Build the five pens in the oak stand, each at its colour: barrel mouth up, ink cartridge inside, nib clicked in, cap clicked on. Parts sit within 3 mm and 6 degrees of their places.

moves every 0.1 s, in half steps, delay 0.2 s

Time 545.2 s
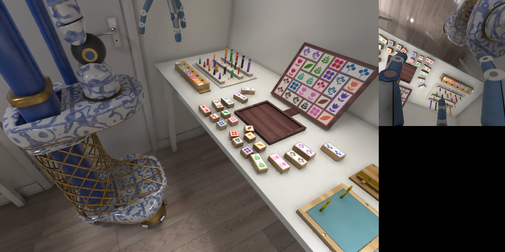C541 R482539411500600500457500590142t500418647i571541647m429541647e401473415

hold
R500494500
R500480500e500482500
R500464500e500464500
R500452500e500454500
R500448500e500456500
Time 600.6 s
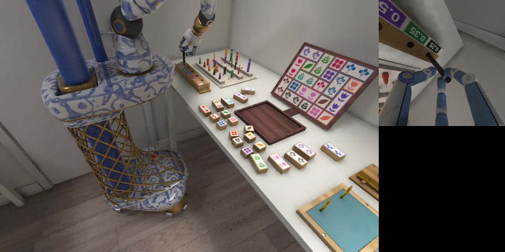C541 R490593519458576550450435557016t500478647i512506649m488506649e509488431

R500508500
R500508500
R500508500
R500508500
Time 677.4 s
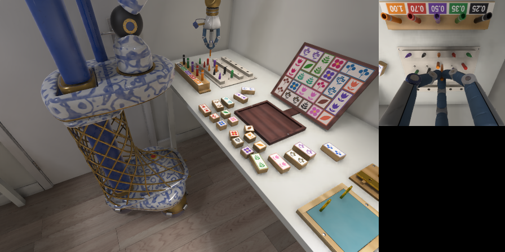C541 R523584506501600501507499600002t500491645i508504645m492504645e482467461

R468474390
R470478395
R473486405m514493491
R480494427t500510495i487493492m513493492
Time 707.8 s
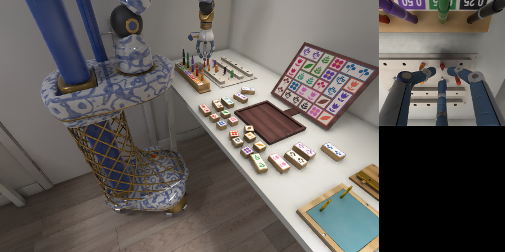C541 R519604520500600500507500600021t500481646i516509646m484509645e489479477

R500528500t500517492i480488487m520488487
R500526500t500501500i499500500m501500500
R498520499t500508497i489494494m511494494
R499518497t500489506i512508507m488507507
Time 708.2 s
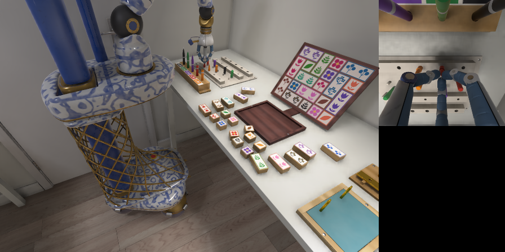C541 R518609521500600500506500600000t500491642i505503640m495503640e491482480

R503512499t500490505i514508507m486507507
R501508496500502500500t500488506i516509508m484508508
Rt500496502i507503503m492504503
Rt500501499i499499499m501500499
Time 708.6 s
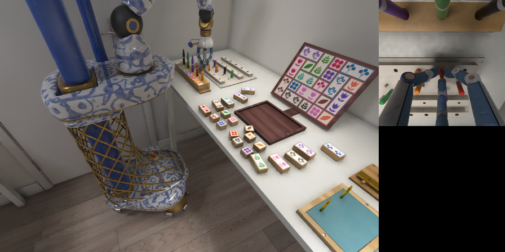C541 R519612520500600500507500600025t500480648i517510648m483510647e492483481

Rt500503498m504498498
hold
R500500500t500506499i494497499m505497499
Rt500505500i495497500m504497500
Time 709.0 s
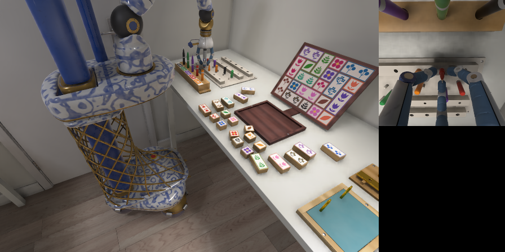C541 R519611520500600500507500600023t500481647i517510647m483510647e492483480

Rt500505500m504498500
Rt500504500i496498500m504498500
Rt500504498i494497497m505497497
Rt500517491i479488486m521488487
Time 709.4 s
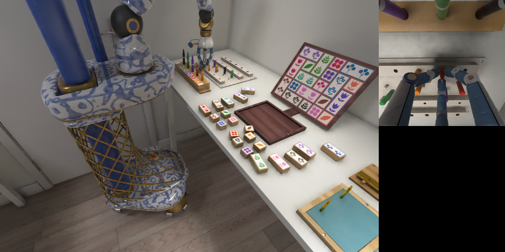C541 R518611520500600500507500600013t500486647i513507647m487507647e492483480

Rt500502499i497498498m503498499
Rt500511494i486492491m514492491
Rt500522486i473485478m526485479
Rt500528480i467481469m533481469
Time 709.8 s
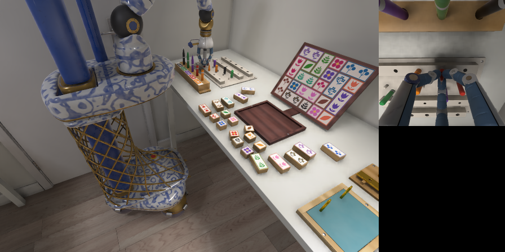C541 R518611520500600500507500600005t500489645i509505645m491505645e492483480

R500490500t500526482i468482471m531482472
R500476500i469483472m530482473
R496454488t500524483i470483473m529482474
R491436471t500524484i470483474m528483475
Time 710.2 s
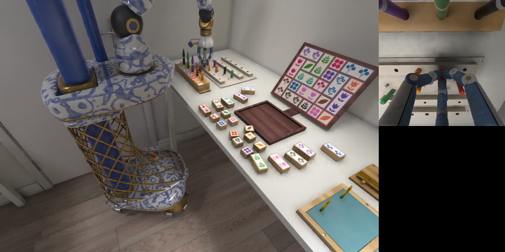C541 R518609520500600500507500600002t500491645i508504644m492505644e491482480

R482426449t500523484
R477426430
R475432416i471484475m528483476
R472440409
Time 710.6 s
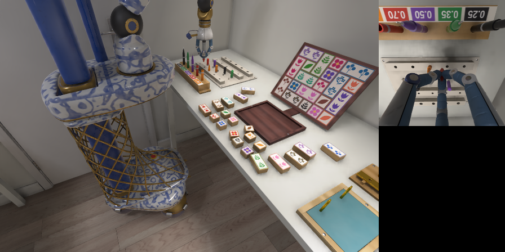C541 R515595511500600501507499600002t500491645i508504645m492505644e483470469

R472450407
R472460409
R477476423
R484498445
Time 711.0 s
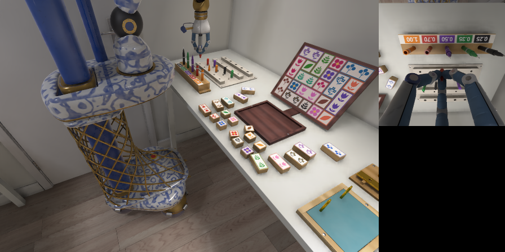C541 R509584492501600501507499600002t500491645i508504645m492505644e470460455

R490508469
R496506488
hold
hold
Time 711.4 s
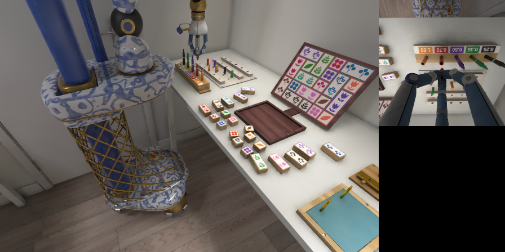C541 R507584484500600501507499600002t500491645i508504645m492505644e467459452

R498514499
R496526499
R498530499
R500526500
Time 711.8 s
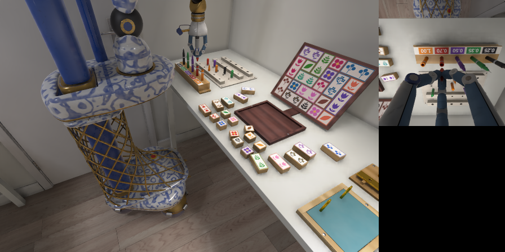C541 R507586484500600500507500600002t500491645i508504645m492505644e468459452

R500520500
R500516500
R500516500
R502518501
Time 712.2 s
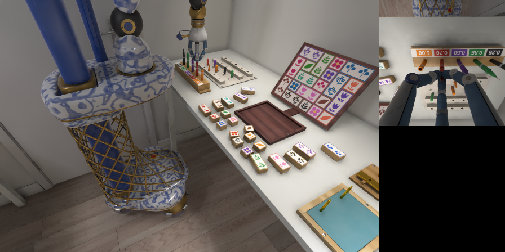C541 R506592484500600500507500600002t500491645i508504645m492505644e473461454

R502520501
R500518500
R498522499t500524484i470483474m528482474
R500524500t500525483i469482471m531482472
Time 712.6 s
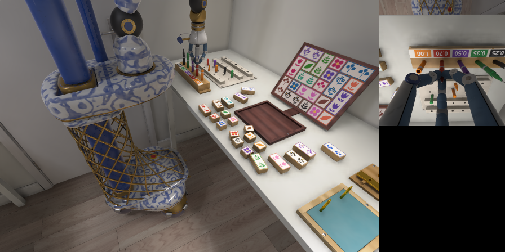C541 R507594484500600501507499600002t500491644i508505644m492505644e475462456

R501524498t500526481i467481469m532481470
Rt500527480i466481468m533480468
R499514497t500528479i466480466m534480467
R498502499i465480466m534480466
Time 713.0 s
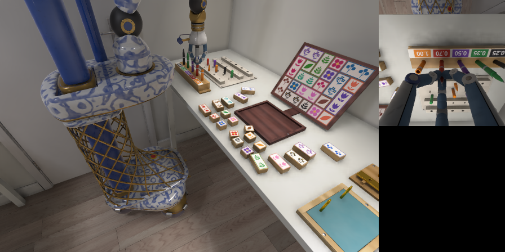C541 R507595484500600501507499600002t500492644i508504644m492505644e476463456

R498490499i465480465
R500482500
R500482500
hold
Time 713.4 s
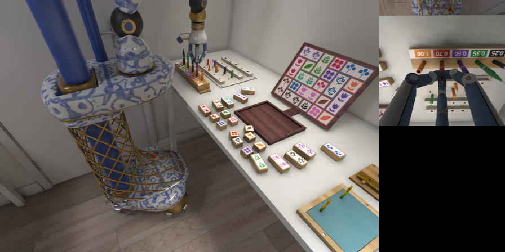C541 R507593484500600501508499600002t500492644i508505644m492505644e474462455

Ri465480465m533480467
hold
hold
R500510500t500518489i477487482m522486483
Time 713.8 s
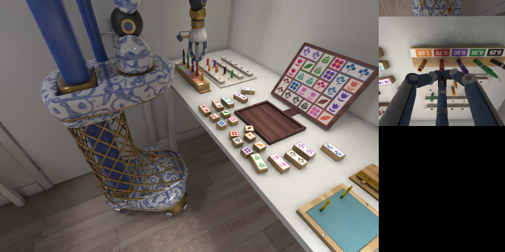C541 R507592484500600500507500600002t500492644i508505644m492505644e473461454

R500516500t500503499i495497498m504497498
R500512500t500499500i501500500m499500500
Rt500499500i501501500m499501500
Rt500499499i501501499m499501499
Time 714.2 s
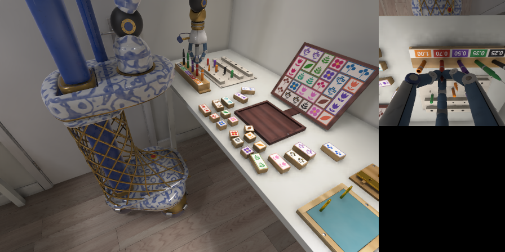C541 R507594484500600500507500600005t500490645i509505645m491506645e475462455

R500496500t500498499i501501499m499501499
R500482500t500492500i507504500m493503500
R500464500t500490501i509505501m491504501
R503450503500498500500t500492502i507504502m493503502
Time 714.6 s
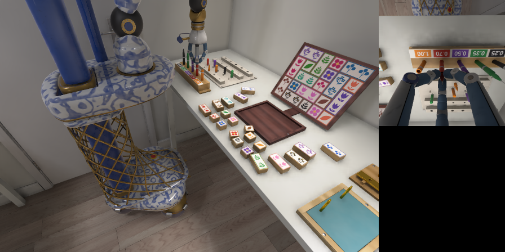C541 R507593484500600500507500600009t500488644i511506645m490507644e475462455

R507446509500494500500m496502502
R520470526500486500500
R534502546500480500500
R548536562500474500500m499500500
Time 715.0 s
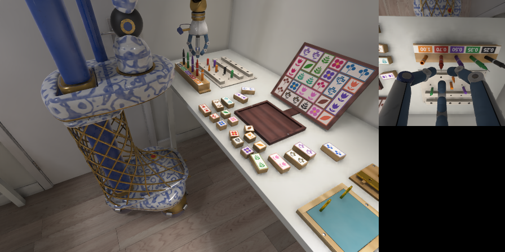C541 R508583487500600501503499600027t500479646i518511646m482511646e468459452

R553556570500470500500
R549566569500470500500
R545568563501472498500
R535556549501478498500
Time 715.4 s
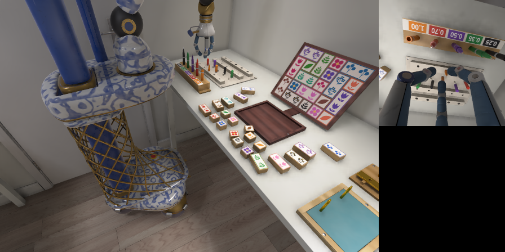C541 R519593500499600500483500598027t500478646i519511646m481511646e484468461

R524538532501486498500
R512520515501492498500i501500500
hold
R502500501
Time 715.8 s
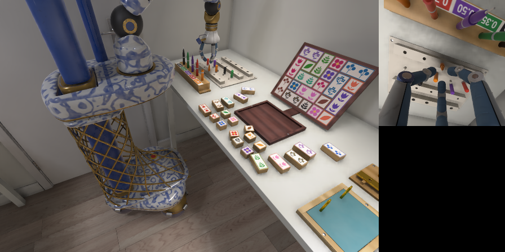C541 R524602508499600499471500596027t500479646i519511646m481511646e493476468

hold
R500500500t500502500i498499500m502499500
R500508500t500504499i494497498m505497498
R500516500t500517492i478488488m522488488
R502524501t500501500i498499500m501500500
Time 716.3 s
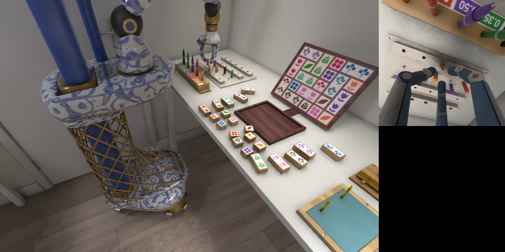C541 R524602508500600500471500596026t500479646i519510646m481510646e493477468

R499528502t500513494i484491491m516491491
R500530500t500492505i509506506m491505506
R500526500t500494503m493504504
R500520500t500490504i512507506m488507506
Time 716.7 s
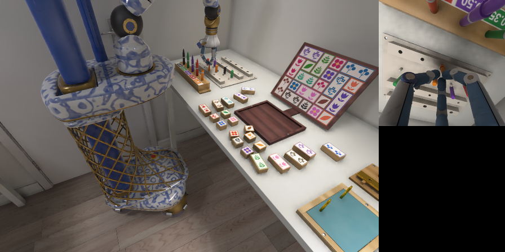C541 R525607508500600500471500596006t500487644i508505643m491505642e495479470

R500514500m494504503
Rt500499501i502501501m498501501
R500502500t500501500
Rt500501500
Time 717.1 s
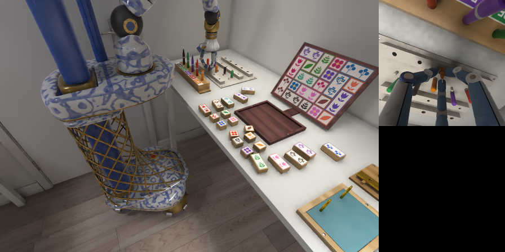C541 R525611508500600500471500596022t500481647i516510647m484510647e497482472

hold
Rt500503500i497498500m503498500
Rt500505500i495497500m505497500
Rt500505500i495497500
Ri497498499
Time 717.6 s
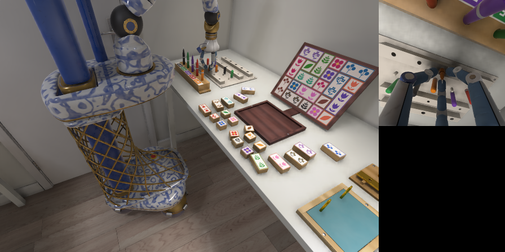C541 R525611508500600500471500596017t500484647i514508647m486508647e497482472

Rt500511495i486492492m514492492
Rt500502500i498499500m502499500
R500496500t500509495i488493493m512493493
R500482500t500516490i479488485m520488485
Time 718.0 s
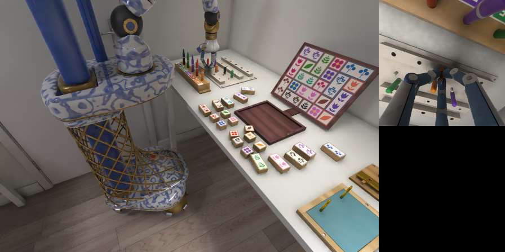C541 R525611508500600500471500596005t500489646i509505645m491505645e497482472

R499464497t500519488i476486481m524486481
R495442483500502500500t500516491i479488485m520488485
R489424466500504500500t500516491i478487484m521488485
R482418444500504500500t500517490i477487483m522487484
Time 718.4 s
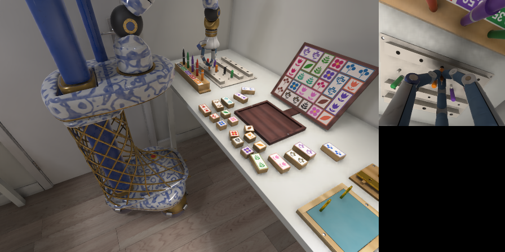C541 R524604507500600500471500596003t500490645i508505645m492505645e494477468

R476424425500506500500
R473434411499508502500
R471444404499508502500i478487484m522488484
R470460402499508502500
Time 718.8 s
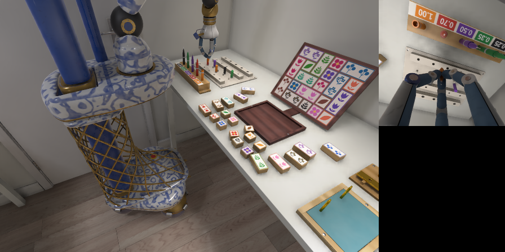C541 R520589493501600500475500597003t500490645i508504645m492504645e481465455

R472474409499508502500
R479494430t500516491i479488484m521488485
R487510455
R493512478497502501500
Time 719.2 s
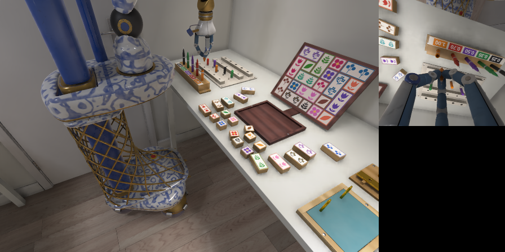C541 R514583475501600501480499598003t500490645i508504645m492505645e468459447

Ri480488485m520489486
hold
hold
R500514500t500515492i480489486m519489487
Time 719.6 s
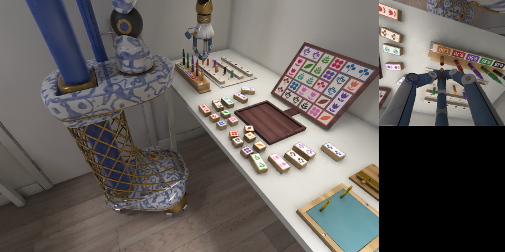C541 R513584472500600500481500598003t500490645i508504645m492505645e468459447

R498526499
R498528499
R498524499t500514492i482489487m518490488
R500520500t500513493i483490488m517490489
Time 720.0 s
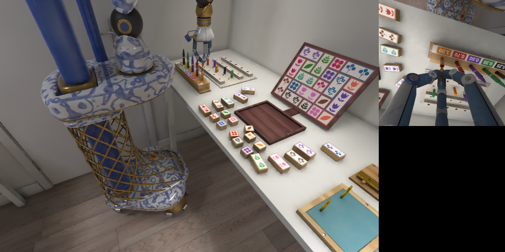C541 R513589472500600500481500598003t500490645i508505645m492505645e472460447

R500518500t500512493i484490489m516491489
R500516500i484491489m515491490
R500518500t500511493
R501520503t500511494i485491490
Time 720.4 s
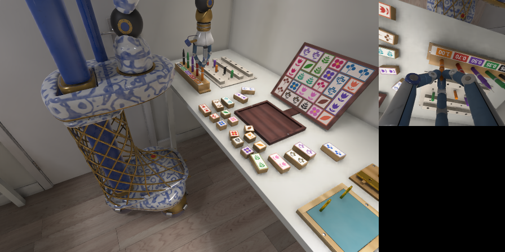C541 R513593472500600500481500598003t500490645i508504645m491505645e476462448

R502520501
R500522500t500516491i480489486m520489486
R500524500t500519488i476486481m524487481
R501524498t500522486i474485478m527485478
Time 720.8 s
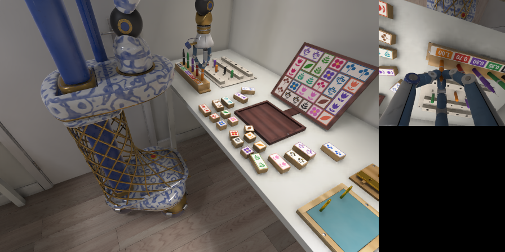C541 R513595472500600500481500598003t500490645i508504644m492504645e478463449

Rt500524485i472484476m529484476
R499514497t500526482i469482472m531483472
R499504497t500528480i467481469m533482469
R499490497
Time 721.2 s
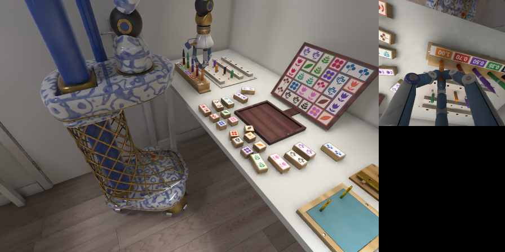C541 R513595472501600500481500598002t500490645i507504644m492504644e478463449

R500482500t500527481
R500482500t500526481i468481469m532482469
Rt500526482i468481470m532482470
R500498500
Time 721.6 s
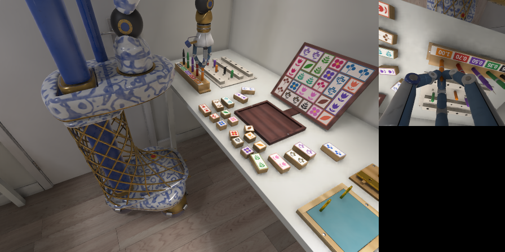C541 R513592472500600500481500598002t500491644i507504644m492504644e476462448

Rt500525482i469482471m531482471
hold
R500504500t500516491i479488485m521488485
R500512500t500503499i496498498m504498498
R500516500t500499500i501500500m499500500
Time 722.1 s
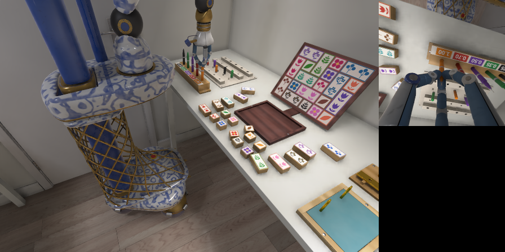C541 R513592472500600500481500598002t500491644i507504644m492504644e475462448

Rt500499500i501501500m499501500
Rt500498499i501501499m499501499
R500498500t500498499i501501499m499501499
R500492500t500492500i507504500m493504500
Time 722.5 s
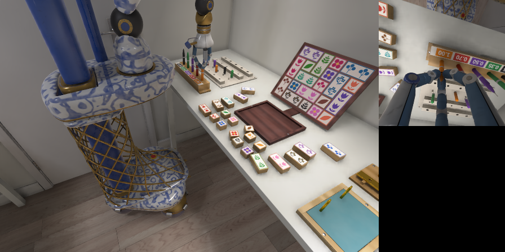C541 R513594472500600500481500598007t500488645i509506645m490505645e477462449

R500480500t500491501i509505501m492505501
R500466500t500493502i508504502m493504502
R501456503500502500500
R510460508500506500500t500499501m498501501
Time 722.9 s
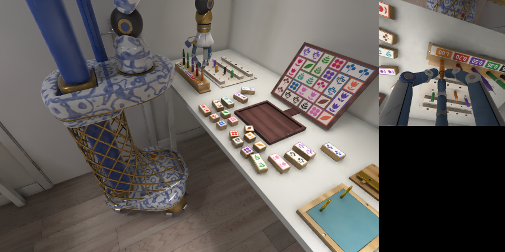C541 R513591472500600500481500598022t500480645i516509645m484509645e473461448

R523478523502512501500
R537502539502520501500
R553522553500528500500
R562534563500532500500
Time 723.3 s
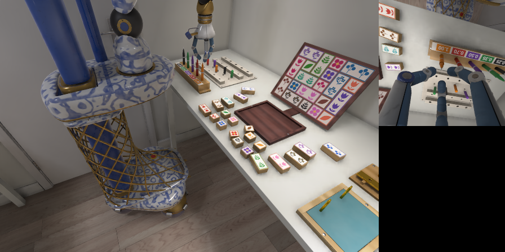C541 R515585474500600500485500599027t500479647i518510646m482510646e471460447

R565542566500534500500
R565548566500536500500
R565550566501536498500
R563550566501536498500
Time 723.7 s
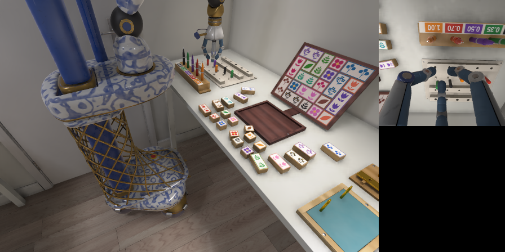C541 R529592488499600500510500599027t500478647i518510646m481511646e488470458

R561546561501532498500
R553540553501528498500
R539528540503522499500
R525518526503514497500
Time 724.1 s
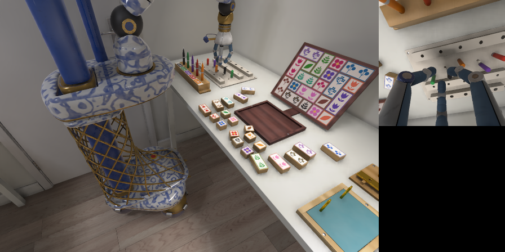C541 R542602501499600499534501594027t500478647i518510646m481511646e499482468

R513508511501506498500
R503502503
hold
hold
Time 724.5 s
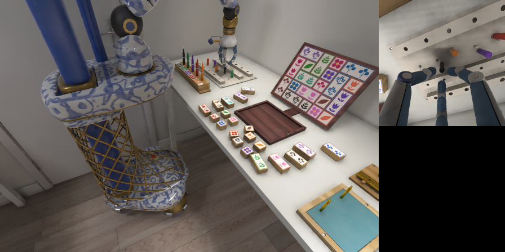C541 R546606506500600500542500591027t500478647i518510646m481511646e501486471

hold
R501508498t500501500i499500500m501500500
R501518498t500504498i496498498m505497498
R500528500t500501500i499500500m501500500
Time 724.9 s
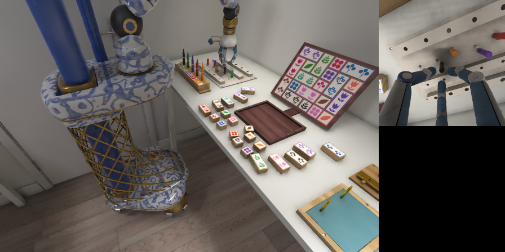C541 R546606506500600500542500591027t500478647i518510646m481511646e501486471

R502530501
R500526500
R500516500
R500508500
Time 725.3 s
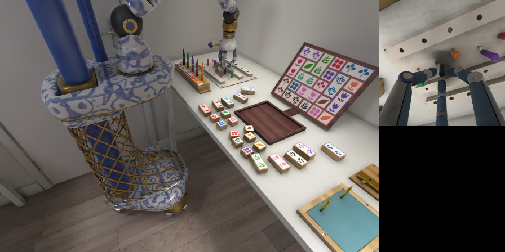C541 R546611506500600500542500591024t500480646i517510646m483510646e503489473

hold
R500500500
hold
Rt500503500i499499500m502499500
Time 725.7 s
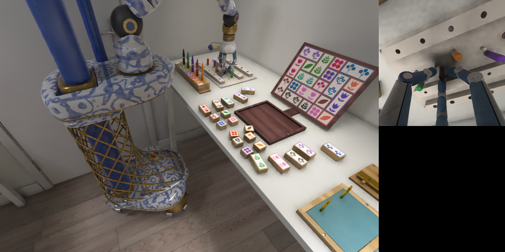C541 R546613506500600500542500591024t500480647i517510646m483510646e504490473

Rt500505500i497498500m504498500
Rt500505500
Rt500504500i497498500m504498500
Ri497498500m503498500
Rt500510495i488493494m512493493
Rt500501500i499499500m501499500
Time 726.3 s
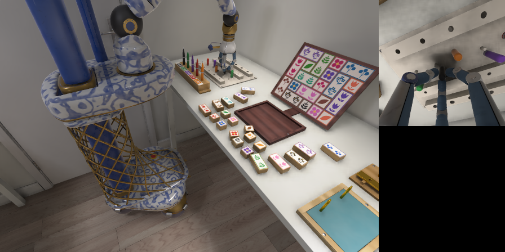C541 R546613506500600500542500591015t500485647i514508646m487508646e504490473

Rt500504499i496497498m505497498
Rt500510495i487493493m513493493
Rt500518489i478487485m522487484
R500498500t500516491i481489487m519489487
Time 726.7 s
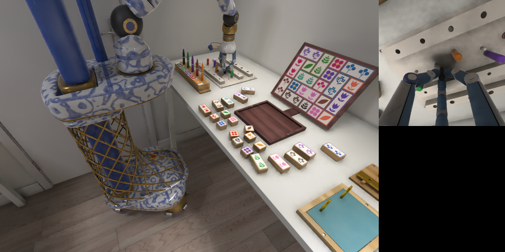C541 R546613506500600500542500591011t500487646i512507646m488507646e504490473

R500484500t500512493i485491490m516491490
R496466501t500511494i486491491m515492491
R482448504i486492491m514492491
R463436508500498500500
